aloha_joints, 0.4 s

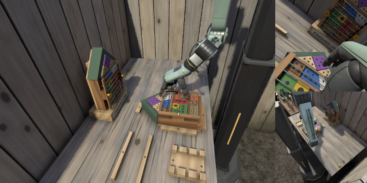R joints -87 -22 127 -36 -94 71, 209 262 133, -1 0 -100, 98 18 0, 76, tips 19 -8 149, 21 120 150, 8 52 92, -13 48 80. Torso joints 831. Base. Camera 39 884 637, 42 -69 -59, -89 -45 -10
[-1.514, -0.388, 2.211, -0.621, -1.632, 1.235, 0.66, 0.019, -0.008, 0.149, 0.021, 0.120, 0.150, 0.008, 0.052, 0.092, -0.013, 0.048, 0.080, 0.831, 0.000, 0.000, 0.000]

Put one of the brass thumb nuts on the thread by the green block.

[-1.514, -0.388, 2.211, -0.621, -1.632, 1.235, 1.00, 0.019, -0.013, 0.148, 0.030, 0.126, 0.149, 0.008, 0.120, 0.150, -0.013, 0.048, 0.079, 0.831, 0.000, 0.000, 0.000]
